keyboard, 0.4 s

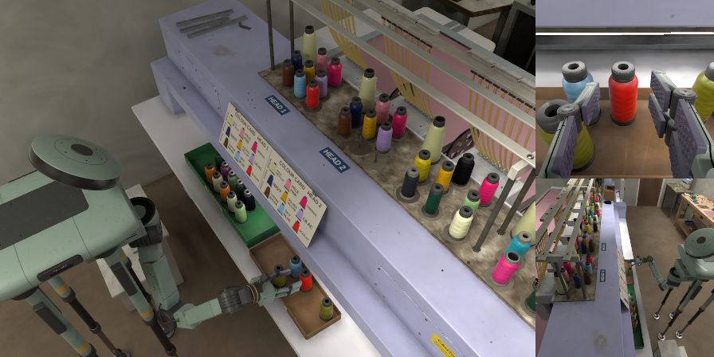R -14 1439 788, 82 33 48, 50 0 -86, 53. Base. Camera 1561, -5 75 66, 100 7 0

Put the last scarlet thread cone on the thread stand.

> d41 f22 w24
